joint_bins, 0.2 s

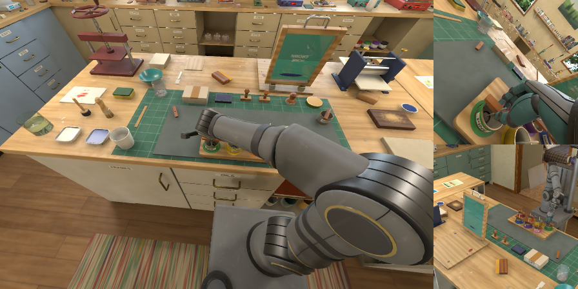R joints -77 -5 -32 122 -43 41 71, 387 225 89, 0 0 -100, 100 2 0, 12, tips 13 28 105, 20 53 105, 5 53 105. Torso joints 470. Base. Head 6 54. Camera 12 167 572, 58 6 -81, 10 -99 0

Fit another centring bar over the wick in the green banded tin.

129 130 128 131 126 123 132 0 128 128 128 128 128 128 128 128 128 128 128 128 128 128 128
